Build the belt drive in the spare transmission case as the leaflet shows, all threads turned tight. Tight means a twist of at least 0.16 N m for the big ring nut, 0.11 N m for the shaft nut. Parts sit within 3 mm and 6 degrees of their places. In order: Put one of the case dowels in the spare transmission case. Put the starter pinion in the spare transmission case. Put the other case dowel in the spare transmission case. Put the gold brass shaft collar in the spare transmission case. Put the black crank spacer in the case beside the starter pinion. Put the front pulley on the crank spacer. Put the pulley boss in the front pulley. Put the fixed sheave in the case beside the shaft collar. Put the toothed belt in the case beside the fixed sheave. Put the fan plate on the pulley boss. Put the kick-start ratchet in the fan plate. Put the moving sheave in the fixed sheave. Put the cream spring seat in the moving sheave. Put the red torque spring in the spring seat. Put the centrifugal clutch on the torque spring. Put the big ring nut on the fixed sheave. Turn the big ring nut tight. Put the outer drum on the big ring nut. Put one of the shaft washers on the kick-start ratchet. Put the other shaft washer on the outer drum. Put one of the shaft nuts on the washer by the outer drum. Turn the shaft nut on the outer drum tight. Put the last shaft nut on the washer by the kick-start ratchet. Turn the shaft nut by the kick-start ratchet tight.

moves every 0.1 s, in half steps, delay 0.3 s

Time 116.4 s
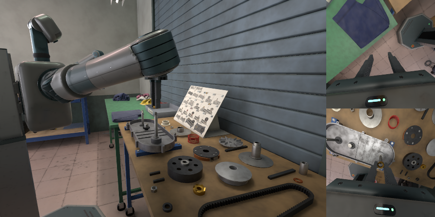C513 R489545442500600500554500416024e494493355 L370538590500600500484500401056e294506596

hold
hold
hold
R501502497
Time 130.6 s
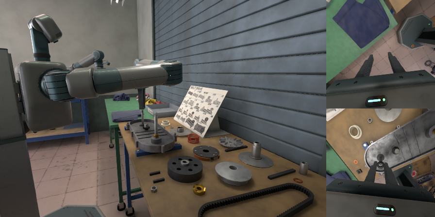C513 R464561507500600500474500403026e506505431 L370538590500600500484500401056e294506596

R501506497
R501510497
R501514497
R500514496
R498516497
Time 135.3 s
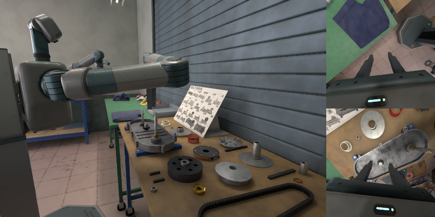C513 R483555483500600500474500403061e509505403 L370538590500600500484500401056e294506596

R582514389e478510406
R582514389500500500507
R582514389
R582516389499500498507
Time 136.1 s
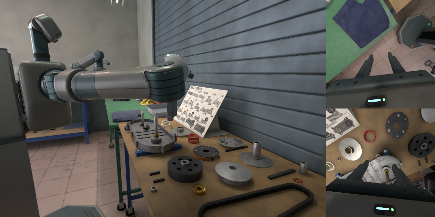C513 R511560445500600501474501403089e500511362 L370538590500600500484500401056e294506596

R582516389
R582514389499500498507
R582516389
R582516389499500498506
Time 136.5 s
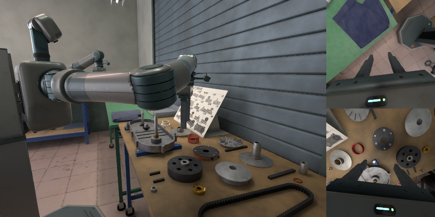C513 R525562427499600501474501403103e493514349 L370538590500600500484500401056e294506596

R582516389
R582516389499500498507
R580516390
R580518393499500498505
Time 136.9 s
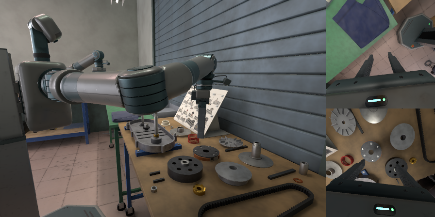C513 R539565408499600501474501403116e487515341 L370538590500600500484500401056e294506596

R572536402
R560556419
R540568447
R520570471
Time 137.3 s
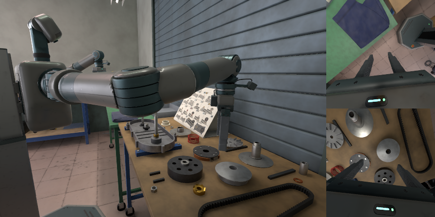C513 R553567390499600501474501403128e485515338 L370538590500600500484500401056e294506596

R506556491
R501540497
R499526498
R501516497
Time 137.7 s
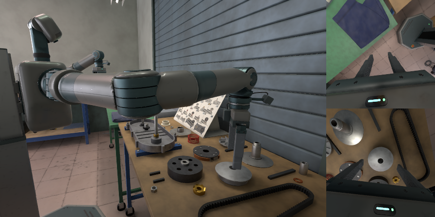C513 R559578381499600500474500403128e485516338 L370538590500600500484500401056e294506596

R501510497
hold
hold
hold
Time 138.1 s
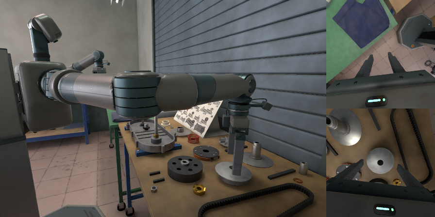C513 R559582381500600500474500403128e485517337 L370538590500600500484500401056e294506596

hold
hold
hold
R499504498
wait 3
R501520497
R502538499
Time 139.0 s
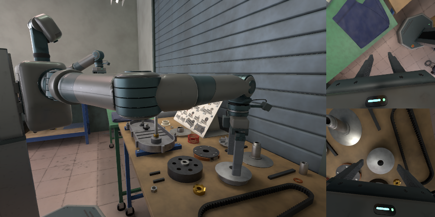C513 R559583381500600500474500403128e485517337 L370538590500600500484500401056e294506596

R502546499
R502540499
R501532497
R499522498
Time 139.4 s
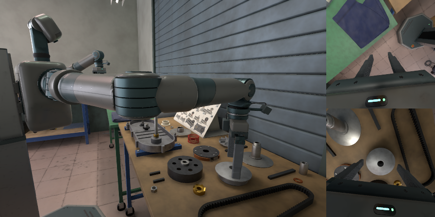C513 R559586381500600500474500403128e485517337 L370538590500600500484500401056e294506596

R498516497
R498512497
hold
R501504497
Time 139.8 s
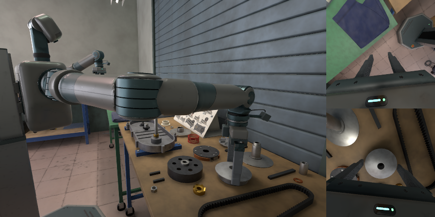C513 R560591382500600500474500403128e485518338 L370538590500600500484500401056e294506596

hold
R501502497500500500460
R501502497500500500460
R501502497500500500460
R501502497500500500490
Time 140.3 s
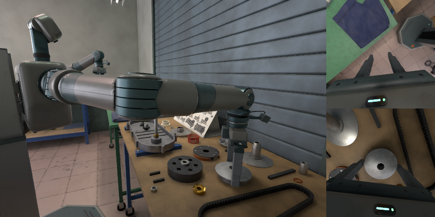C513 R559592381500600500474500403128e485518338 L370538590500600500484500401056e294506596

R501502497500500500490
R501502497500500500490
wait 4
R499472498
R499440498
R498400501
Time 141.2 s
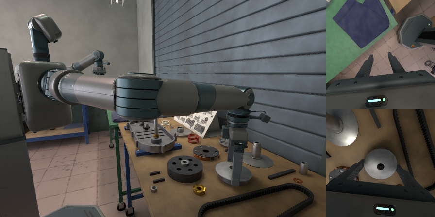C513 R560592381500600500474500403119e485518338 L370538590500600500484500401056e294506596

R493376507
R480368524
R465376542
R447398567
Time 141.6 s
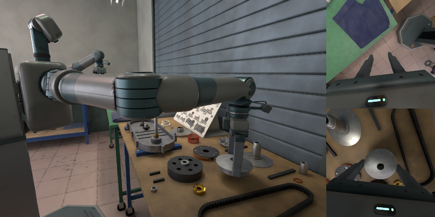C513 R559581382500600500474500403119e485517337 L370538590500600500484500401056e294506596

R433422586
R421442597
R418454604
R415462606
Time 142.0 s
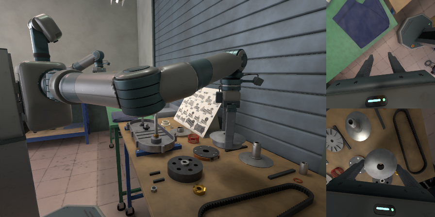C513 R555563388500600500474500404119e486515339 L370538590500600500484500401056e294506596

R414464609e535492554
R414464609e542492561
R414464609e544490569
R414464609e548490579
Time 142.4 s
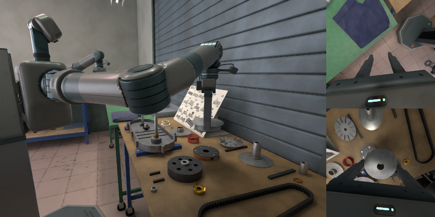C513 R540554408501600499474499404119e488514342 L370538590500600500484500401056e294506596

R414464609e550484589
R414464609e551480598
R414464609e546466598
R414464609e542452603
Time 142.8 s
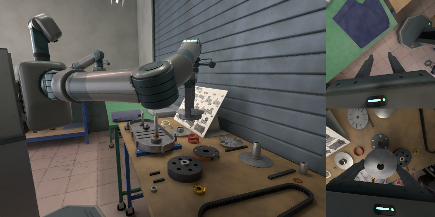C513 R527548424501600500474500404119e494513350 L370538590500600500484500401056e294506596

R414462609e536434609
R413462607e531428612
R413462607e524420616
R413462607e520426624
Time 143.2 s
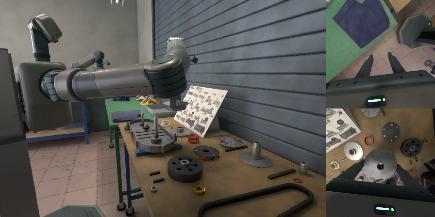C513 R511542446500600500474500404119e500508363 L370538590500600500484500401056e294506596

R414462609e516434633
R414462609e511442641
R414462609e504446645
R413464607e496450648
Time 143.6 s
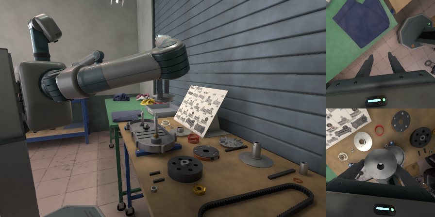C513 R499536462500600499474500403119e504496379 L370538590500600500484500401056e294506596

R413466607e489452647
R413472607e482458647
R416488605e476468646
R424526594e480492632
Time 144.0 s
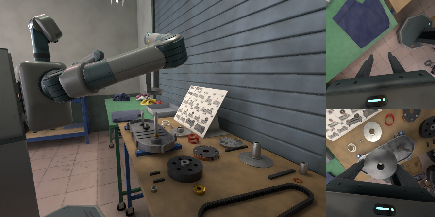C513 R484530481500600499474499403119e505486400 L370538590500600500484500401056e294506596

R438564578e487518613
R459600551e499544583
R476618526e507560557
R490612506e510564536
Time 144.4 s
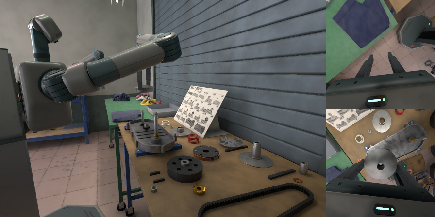C513 R468530502500600499474500403119e502480421 L370538590500600500484500401056e294506596

R496594498e510558524
R500566496e505540523
R500542496e501524521
R500524496
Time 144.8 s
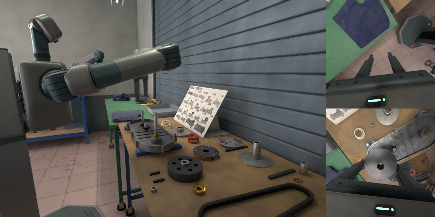C513 R464547507500600500474500403119e503488429 L370538590500600500484500401056e294506596

R500514496
hold
hold
hold
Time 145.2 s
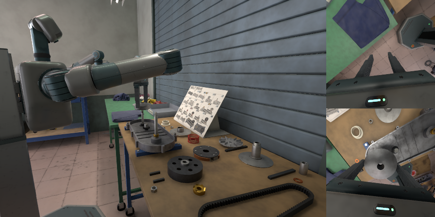C513 R464556507500600500474500403119e504493430 L370538590500600500484500401056e294506596

hold
hold
hold
R500494496
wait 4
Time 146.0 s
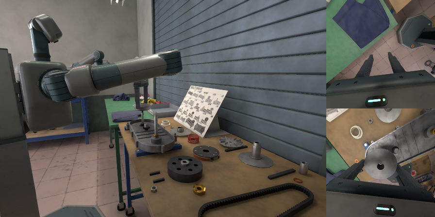C513 R464557507500600500474500403119e504494430 L370538590500600500484500401056e294506596

R498500497
R498504497
R498510497
R498512497
R500512496
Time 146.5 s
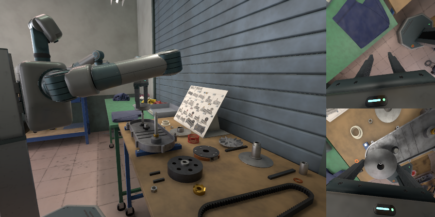C513 R464557507500600500474500403119e504494429 L370538590500600500484500401056e294506596

R500510496
R500506496
hold
hold
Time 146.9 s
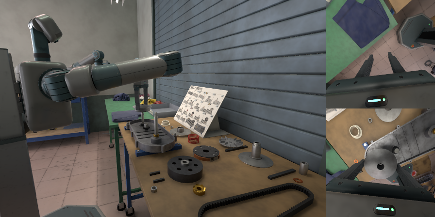C513 R464560507500600500474500403119e505495430 L370538590500600500484500401056e294506596

hold
R499510498
R499526498
R499546498
R500562496
